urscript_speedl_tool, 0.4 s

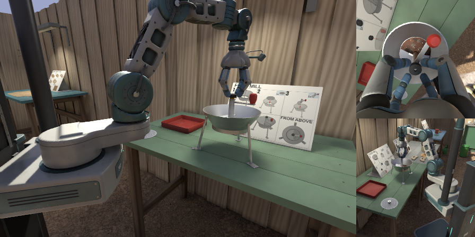R 222 112 739, 0 100 0, -80 0 -60, 39, tips 0 -29 158, 30 0 158, 0 30 158, -30 0 158. Base. Camera 373, 0 29 96, 100 1 0

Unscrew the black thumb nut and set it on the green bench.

speedl(in_tool([0.001, 0.003, 0.019, 0.02, 0.00, 0.01]), a=5)
rq_move(231)
set_thumb([0.000, 0.005, 0.000])
set_index([-0.003, 0.000, 0.000])
set_middle([0.000, -0.017, 0.000])
set_ring([0.017, 0.000, 0.000])
set_base([0.000, 0.000, 0.000])
